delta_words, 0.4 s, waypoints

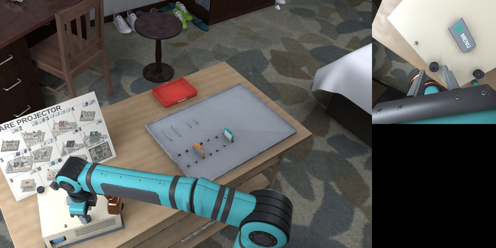R -274 1076 608, 0 100 0, 4 0 100, 40. Camera 1216, 4 72 70, 100 -6 0

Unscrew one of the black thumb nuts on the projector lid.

R left 1 down 25 tipaway 0
